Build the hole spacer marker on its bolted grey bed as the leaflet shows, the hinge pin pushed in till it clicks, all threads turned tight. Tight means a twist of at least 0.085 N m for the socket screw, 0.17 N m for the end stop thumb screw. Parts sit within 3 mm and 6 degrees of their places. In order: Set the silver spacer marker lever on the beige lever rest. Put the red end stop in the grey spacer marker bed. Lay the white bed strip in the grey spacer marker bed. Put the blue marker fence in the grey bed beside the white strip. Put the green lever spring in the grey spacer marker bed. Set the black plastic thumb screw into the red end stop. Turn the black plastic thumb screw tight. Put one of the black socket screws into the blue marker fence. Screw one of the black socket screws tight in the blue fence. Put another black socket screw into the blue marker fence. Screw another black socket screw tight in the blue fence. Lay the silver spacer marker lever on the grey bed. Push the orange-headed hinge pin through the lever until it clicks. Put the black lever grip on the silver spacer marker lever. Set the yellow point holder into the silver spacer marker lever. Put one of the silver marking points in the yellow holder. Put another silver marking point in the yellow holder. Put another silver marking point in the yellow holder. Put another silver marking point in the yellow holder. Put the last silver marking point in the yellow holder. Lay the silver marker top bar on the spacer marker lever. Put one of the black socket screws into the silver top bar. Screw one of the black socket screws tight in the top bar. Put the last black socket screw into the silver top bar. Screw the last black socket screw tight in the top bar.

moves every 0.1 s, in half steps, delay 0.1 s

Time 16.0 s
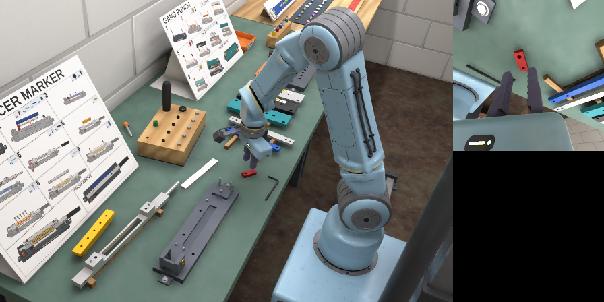C538 R533709499500600500453500588025e558594454

R510530502500498500500
R504528501
R502522499
R503516497
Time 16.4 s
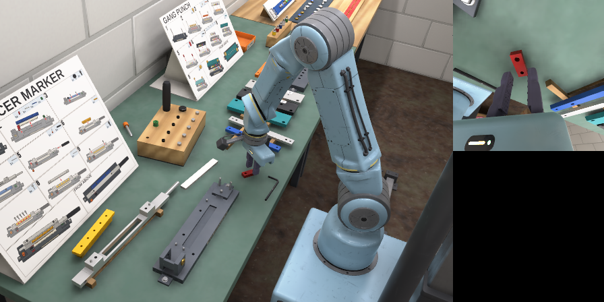C538 R535716499500600500452500588025e554597458

hold
R500502498
hold
hold
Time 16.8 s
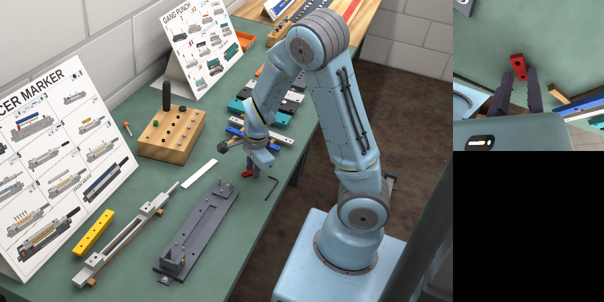C538 R535718499500600500452500588025e553598459

hold
R500500500500500500475
hold
hold
hold
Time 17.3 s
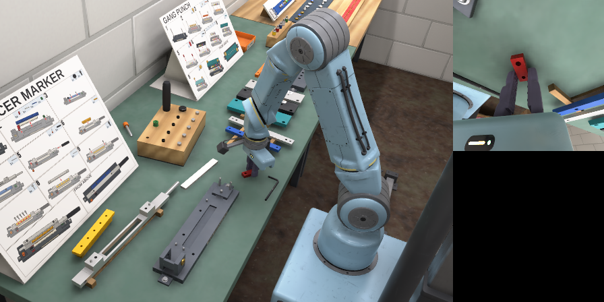C538 R535718499500600500452500588016e553598459

hold
hold
hold
hold
R500490500
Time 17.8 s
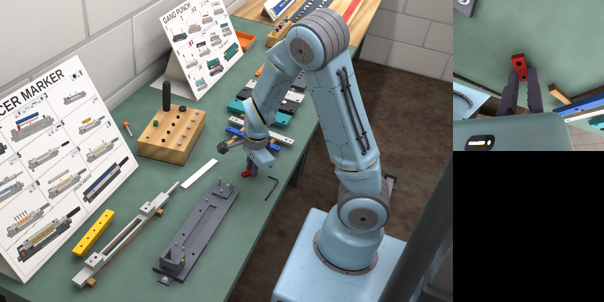C538 R535718499500600500452500588015e553598459

R498478500500496500500
R493458488500478500500
R484442473500456500500
R472442447500436500500
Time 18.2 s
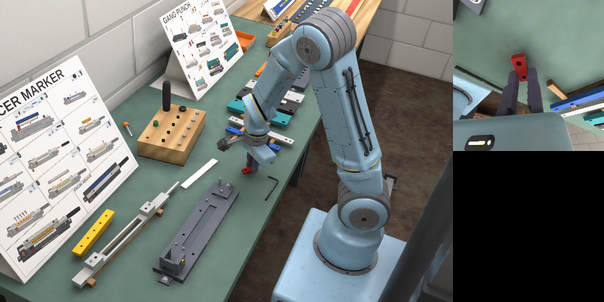C538 R535713498500600500446500584015e557595456

R459452425500422500500
R451468411500416500500
R449482408500418500500
R444492405500418500500
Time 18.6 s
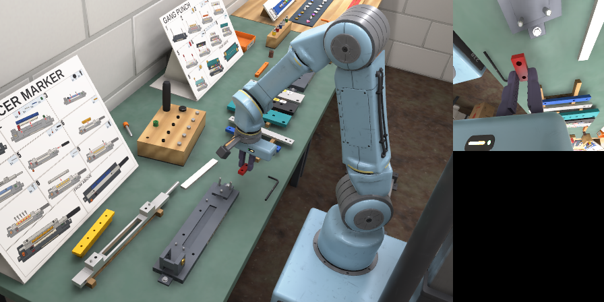C538 R527702483500600500410500544015e569590448

R446498405500420500500
R448502406500418500500
R448506406498418501500
R448510406498418500500
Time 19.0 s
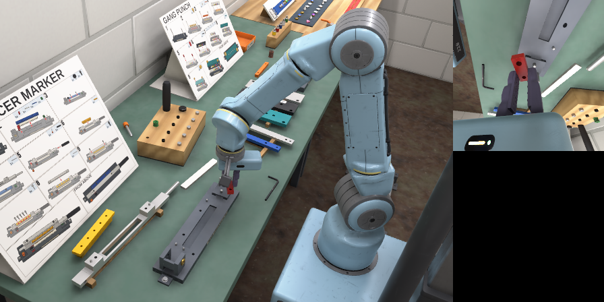C538 R515702462500600501402500482015e568590443

R448514406500418500500
R448518406500418500500
R449520408500422502500
R449522408498438501500
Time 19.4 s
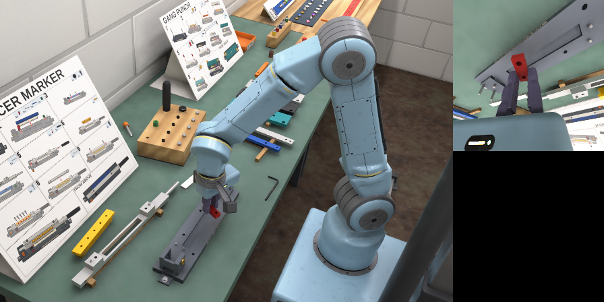C538 R504704441500600500431500428015e559593438

R452524413498458500500
R463522435500480500500
R474520456
R487510478
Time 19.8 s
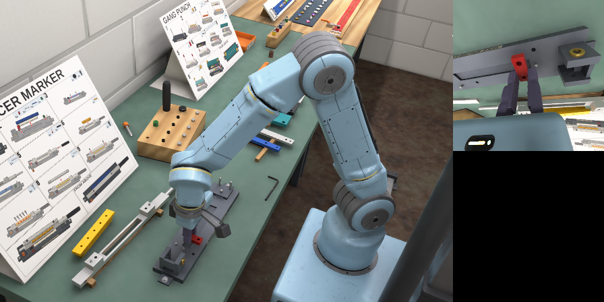C538 R494710423500600500459500409015e549598432

hold
R500500500
hold
hold
hold
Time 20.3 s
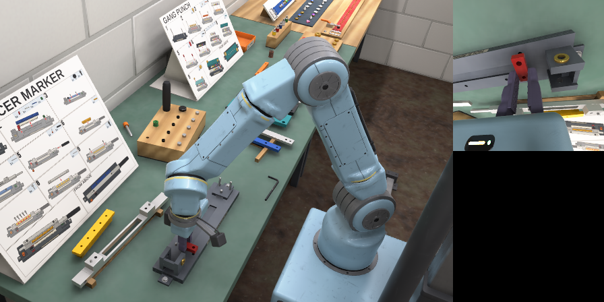C538 R493711420500600500459500409015e547600430

R502502500
R500506500
R500510500
R500512500
R500512500
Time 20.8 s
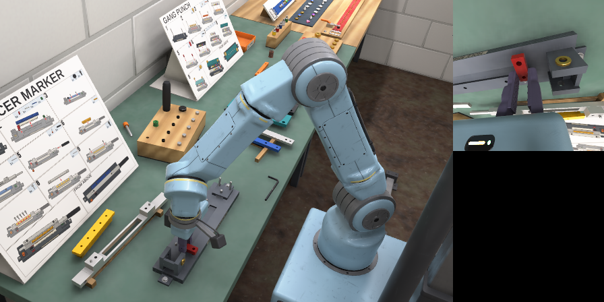C538 R493713420500600500459500409015e547600430

R500512500
R500510500
hold
hold
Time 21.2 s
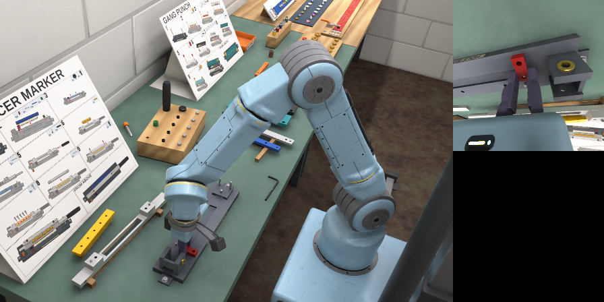C538 R493715420500600500459500409015e545601430

R500502500500500500513
hold
hold
hold
R500498500
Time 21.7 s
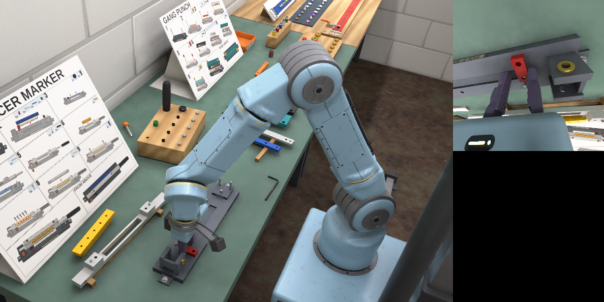C538 R493715420500600500459500409028e545601430

R499496498
R499490498
R500486498
R503482519500490500500
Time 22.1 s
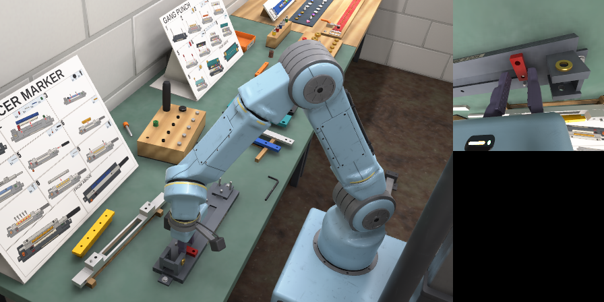C538 R493714419500600500459500409028e546601430

R509482552500474500500
R517482585500460500500
R523484603500450500500
R523484611500442500500
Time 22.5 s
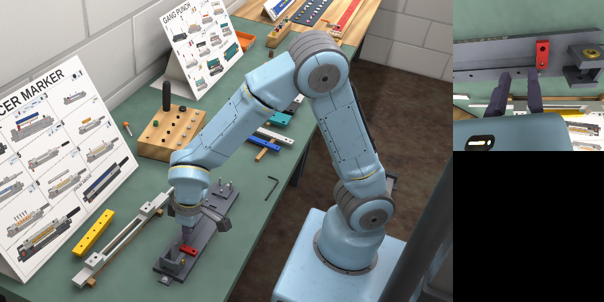C538 R495710430500600500476500403028e549598436

R524486616500440500500
R524490616500440500500
R524492614500440500500
R524494616500438500500
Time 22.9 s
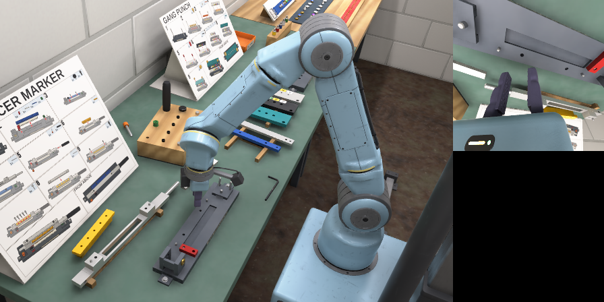C538 R499707455500600500519500402028e555596450

R522496613500440500500
R523500611502442500500
R524502614502442500500
R520504598500448500500
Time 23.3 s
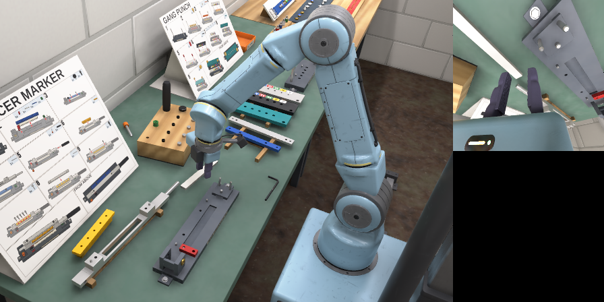C538 R504706480500600500560500420028e558596463

R515508578500458500500
R510506548500474500500
R504502517500490500500
R500500502
